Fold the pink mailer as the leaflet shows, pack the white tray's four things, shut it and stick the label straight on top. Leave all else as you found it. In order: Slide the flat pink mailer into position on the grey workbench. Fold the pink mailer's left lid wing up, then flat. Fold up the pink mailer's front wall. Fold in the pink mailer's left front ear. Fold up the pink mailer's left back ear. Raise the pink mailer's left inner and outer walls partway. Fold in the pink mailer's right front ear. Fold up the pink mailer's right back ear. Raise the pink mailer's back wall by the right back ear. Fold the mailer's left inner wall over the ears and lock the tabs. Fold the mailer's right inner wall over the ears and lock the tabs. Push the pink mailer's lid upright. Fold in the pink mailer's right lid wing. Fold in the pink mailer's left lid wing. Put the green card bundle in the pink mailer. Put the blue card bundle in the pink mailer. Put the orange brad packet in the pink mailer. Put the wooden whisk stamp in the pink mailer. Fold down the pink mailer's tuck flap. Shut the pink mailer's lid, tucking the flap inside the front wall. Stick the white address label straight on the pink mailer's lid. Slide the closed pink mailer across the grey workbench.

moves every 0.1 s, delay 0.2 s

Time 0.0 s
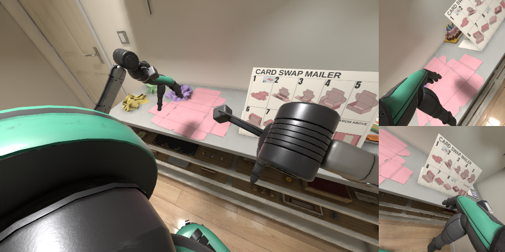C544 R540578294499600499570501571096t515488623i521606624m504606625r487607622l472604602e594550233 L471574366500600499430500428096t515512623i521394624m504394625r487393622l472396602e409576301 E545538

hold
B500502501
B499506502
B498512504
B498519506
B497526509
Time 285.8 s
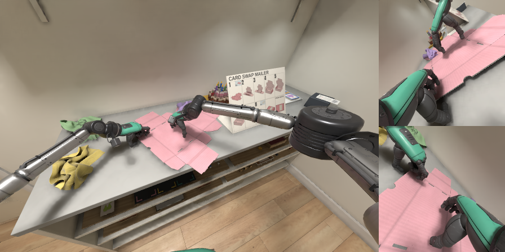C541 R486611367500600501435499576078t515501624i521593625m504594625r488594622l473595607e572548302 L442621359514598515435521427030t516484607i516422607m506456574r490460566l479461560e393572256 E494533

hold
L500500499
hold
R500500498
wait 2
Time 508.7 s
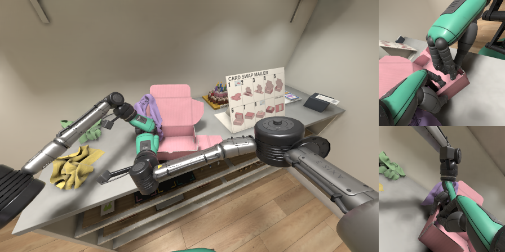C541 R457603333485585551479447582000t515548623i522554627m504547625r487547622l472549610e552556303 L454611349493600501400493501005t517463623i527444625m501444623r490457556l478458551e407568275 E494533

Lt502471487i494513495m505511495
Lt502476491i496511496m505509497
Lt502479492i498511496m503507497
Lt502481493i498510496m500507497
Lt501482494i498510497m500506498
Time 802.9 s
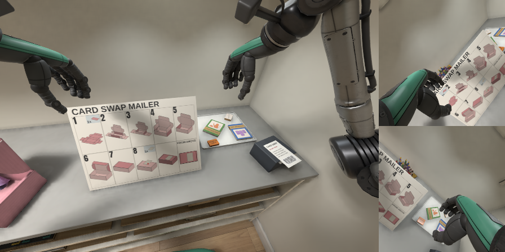C541 R533542337500600500464500593056t514512624i521583625m504583625r487583622l472587609e596553290 L432539317499600500490500401051t515486624i521420625m504419625r487419622l472417609e378543249 E494533

R524530530500484500500t500483499i499513500m500517500r500516499l501510496
R524534532500483500500t500487498i499509499m500513500r500513500
R519536534500483500500t500493499i500506500r500508500l499508496
R512538534501485500500i500505499m500503500l499507496e493517500
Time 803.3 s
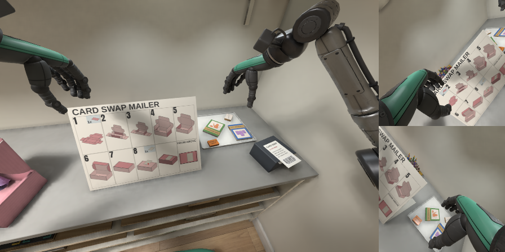C541 R542554349500600499444500583096t515491624i521601625m504603625r487604622l473598606e604556282 L432539317499600500490500401051t515486624i521420625m504419625r487419622l472417609e378543249 E494533

R502540533501487500500l499505497
R495541533500489500500
R491540532500490500500
R489541531501491500500
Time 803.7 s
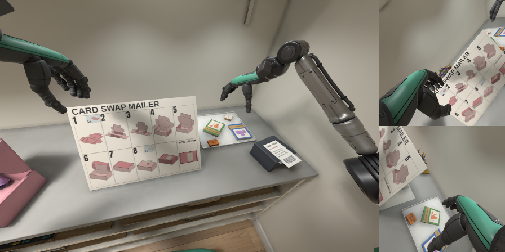C541 R544571363499600499429500571096t515488623i521605624m504606625r487607622l473601604e599561284 L432539317499600500490500401051t515486624i521420625m504419625r487419622l472417609e378543249 E494533

R489541531501491499500
R489540531501491499500
R489535528501492500500
R491530524501493500500
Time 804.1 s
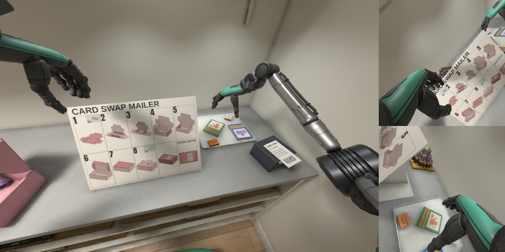C541 R539588376500600499420501560096t515488623i521605624m504606625r487607622l473601604e589564290 L432539317499600500490500401051t515486624i521420625m504419625r487419622l472417609e378543249 E494533

R493522518501495500500
R495514512501496500500
R497507506
hold
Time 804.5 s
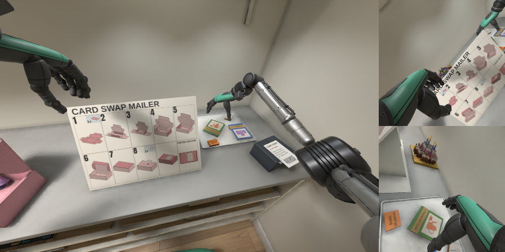C541 R537598384500600499415500553096t515488623i521605624m504606625r487607622l473601604e580564294 L432539317499600500490500401051t515486624i521420625m504419625r487419622l472417609e378543249 E494533

hold
hold
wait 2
R498511498500499500500
R497523497500498500500
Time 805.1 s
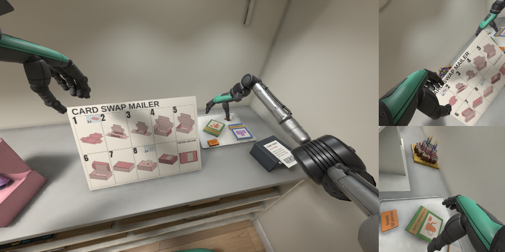C541 R536599384500600500415500553096t515488623i521605624m504606625r487607622l473601604e580564295 L432539317499600500490500401051t515486624i521420625m504419625r487419622l472417609e378543249 E494533

R497531496500497500500
R497531496500497500500
R498526497
R499520499500499500500
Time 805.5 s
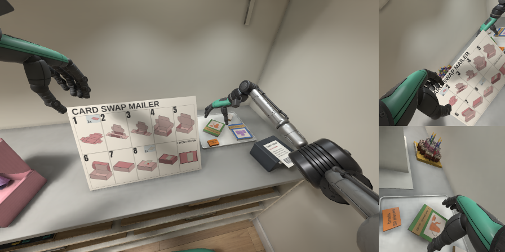C541 R535608383500600500414500550096t515488623i521605624m504606625r487607622l473601604e578568293 L432539317499600500490500401051t515486624i521420625m504419625r487419622l472417609e378543249 E494533

R500516499
R500515499
R500509500
hold
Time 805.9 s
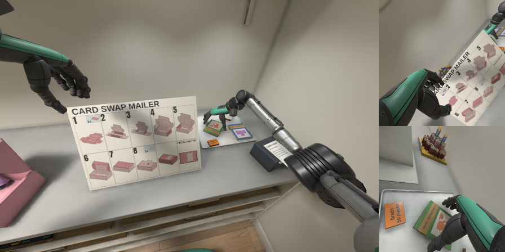C541 R535617382500600500413500549096t515488623i521605624m504606625r487607622l473601604e577570292 L432539317499600500490500401051t515486624i521420625m504419625r487419622l472417609e378543249 E494533

hold
hold
hold
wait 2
R500499500
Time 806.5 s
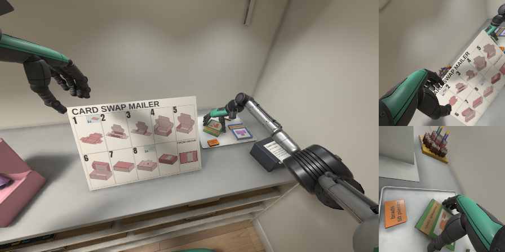C541 R535618382500600500413500549096t515488623i521605624m504606625r487607622l473601604e577570292 L432539317499600500490500401051t515486624i521420625m504419625r487419622l472417609e378543249 E494533

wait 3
Rt500505501i500491501m500494500r500495500l499495503
Rt500511501m500489500r500489500
Rt500508501i500493501m500490500r500490500l500496502
Rt500506500i500496500m500495500r500495500
Rt500509501i500494501m500499500r500495500l500498501
Rt501526501i500486501m500495500
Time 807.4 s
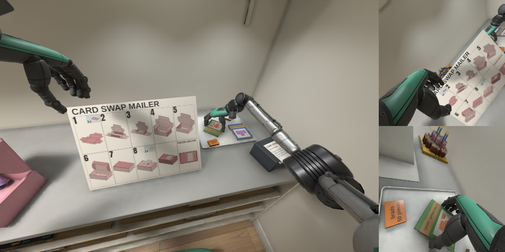C541 R535618382500600500413500549086t515495624i521597625m504597625r487596622l472595607e577570292 L432539317499600500490500401051t515486624i521420625m504419625r487419622l472417609e378543249 E494533

Rt501540499i500479501m500491500r500495500
Rt501534500i500482501m500492500
Rt500530500m500491500l500498501
Rt500528500
Rt500529499
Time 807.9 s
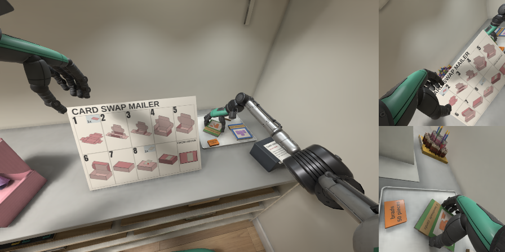C541 R535618382500600500413500549083t516498624i521596625m504596625r487595621l472592608e577570292 L432539317499600500490500401051t515486624i521420625m504419625r487419622l472417609e378543249 E494533

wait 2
R501488500t499528500i500483501m500492500
R501477499t499526500i500484501
R501470497500502500500t499524501i500485501m500493500
R502470492500505500500t500523501
R506468485500511500500
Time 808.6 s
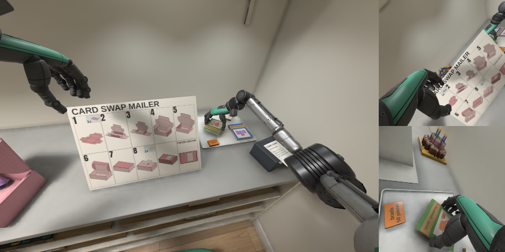C541 R535612382500600500413500549083t515498624i521596625m504596625r487593621l472592608e579569292 L432539317499600500490500401051t515486624i521420625m504419625r487419622l472417609e378543249 E494533

R510466478500516500500t501525501e533501482
R510466473500519500500t501528500i499484501m500492500
R510467470499520500500r500497500
R507473466499520500500t501529500i499483501
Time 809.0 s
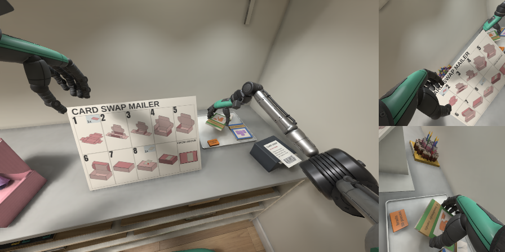C541 R538599376500600501423500564084t515497624i521596625m504596625r487593621l472592608e591569286 L432539317500600500490500401051t515486624i521420625m504419625r487419622l472417609e378543249 E494533

R504480461499520501500t501528500i500483501
R500489453499519501500r500497500
R498495449499518500500
R497498449499517500500
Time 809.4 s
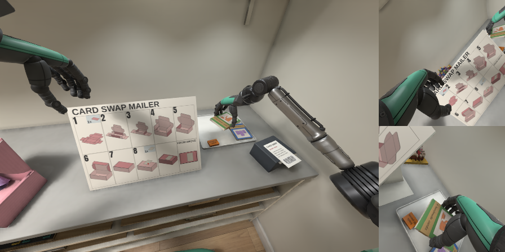C541 R540589361500600500445500583083t515498624i521596625m504596625r487591621l472592608e603570276 L432539317500600500490500401051t515486624i521420625m504419625r487419622l472417609e378543249 E494533

R497498454499516500500
R497499463499513500500
R498500474499509500500
R499500486499505500500
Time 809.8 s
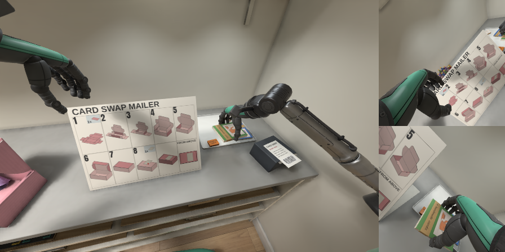C541 R539588341500600500466499594083t515498624i521596625m504596625r487590621l472592608e610569267 L432539317500600500490500401051t515486624i521420625m504419625r487419622l472417609e378543249 E494533

R500500495
hold
Rt502527500i499484501r500499501
B499500500
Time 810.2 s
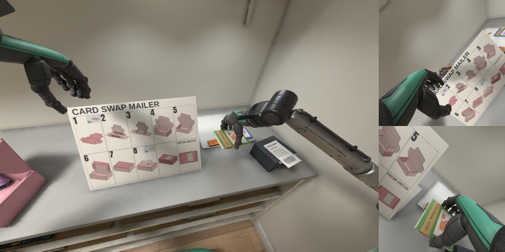C541 R539588336500600500472500596083t515498624i521596625m504596625r487590621l472592608e611569265 L432539317499600500490500401051t515486624i521420625m504419625r487419622l472417609e378543249 E494533

B491503498
B477508495
B463513492
Rt500525500 B454516491
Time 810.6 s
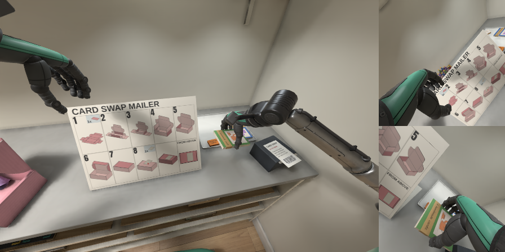C542 R539588335500600499472501596083t516498624i520596625m504596625r487590622l472592608e610569261 L432540317499600499490499401051t515486624i521420625m504419625r487419622l472417609e377542246 E494533

B453516491
B460514492
B474509494
Rt500524501i500485501m501493500r501500500 B489505497
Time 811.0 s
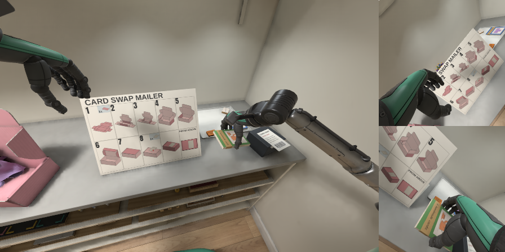C541 R539587336500600500472500596083t515498624i520596625m504596625r487590622l472592608e611569265 L432539317500600500490500401051t515486624i521420625m504419625r487419622l472417609e378543249 E494533

B497504499
B499507499
Rt500526500i499484501m500492500 B497512498
Rt501528500i499483501 B496518498
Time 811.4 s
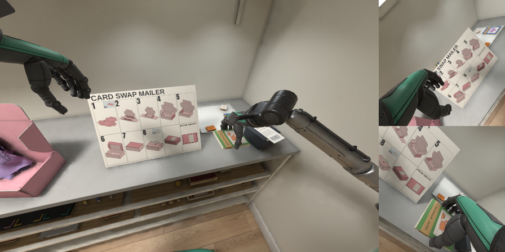C541 R539588336500600499472501596084t515498624i521596625m505596625r488590622l472592608e610569264 L432540317499600499490499401051t515486624i521420625m504419625r487419622l472417609e377543248 E494533

Rt501529500i499482501m500491500 B495523497
Rt501528500 B495528496
B494532495
Ri499483501 B493536495
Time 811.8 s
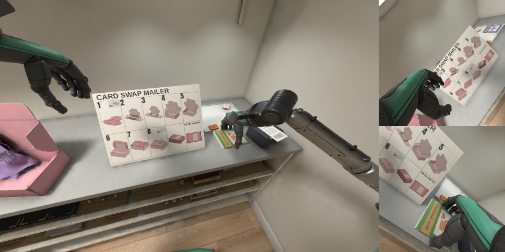C541 R539588336500600500472500596083t515498624i521596625m504596625r488590622l472592608e609569265 L432539317499600500490500401051t515486624i521420625m504419625r487419622l472417609e377543249 E494533

B492539494
B492544494
B491547493
B490550493
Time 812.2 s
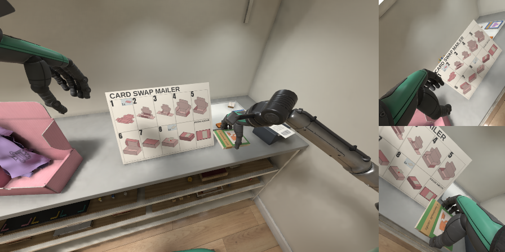C541 R539588336500600500472500596083t515498624i521596625m504596625r488590622l472592608e608569264 L432539317499600500490500401051t515486624i521420625m504419625r487419622l472417609e376543248 E494533

B490552492
B489555492
Rt502527500 B489557492
B488558492
